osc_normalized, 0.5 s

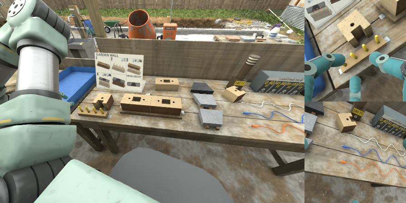R 505 -420 1186, 79 0 -62, 0 -100 0, 142, tips 0 -82 147, 71 41 147, -71 41 147. L 277 549 1016, 73 3 -68, 8 -100 4, 40, tips 0 32 147, 22 -13 147, -22 -13 147. Base. Head 21 44. Camera 101 29 1369, 67 25 -70, 35 -94 0

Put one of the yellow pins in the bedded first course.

[0.000, 0.000, 0.000, 0.000, 0.000, 0.000, -1.00, 0.000, 0.000, 0.000, 0.000, 0.000, 0.000, 0.000, 0.000, 0.000, 0.365, -0.319, -0.471, 0.020, -0.169, -0.410, 0.64, 0.000, -0.018, -0.005, -0.003, -0.002, -0.003, -0.002, -0.001, -0.003, 0.000, 0.000, 0.000, 0.000, 0.000]
